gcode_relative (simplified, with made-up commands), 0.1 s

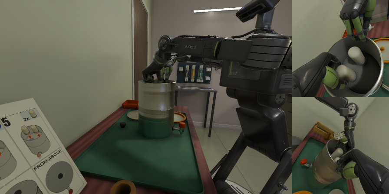R 438 -198 280, 20 17 -97, 73 63 26, 0, tips 16 41 124, 27 53 126, 4 53 125, -10 43 56, -22 42 51. L 544 -107 252, 0 0 -100, -34 94 0, 37, tips 16 -11 124, 16 -81 126, 6 -45 64, -10 -42 57, -22 -41 52. Base. Camera 766 503 359, -28 -93 -23, -96 28 1

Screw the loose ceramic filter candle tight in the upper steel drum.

T1 G91 G1 X0.0 Y0.0 Z0.0 A0.0 B0.0 C0.0 S0.2
T1 M100 (index) 0.2 1.6 0.9
T2 G91 G1 X0.0 Y0.4 Z-0.2 A0.1 B0.0 C8.4 S39.2
T2 M100 (thumb) -0.4 -1.3 0.0
T2 M100 (middle) 0.0 0.5 1.6
T2 M100 (ring) 0.0 1.4 0.9
T2 M100 (little) 0.4 0.5 1.2
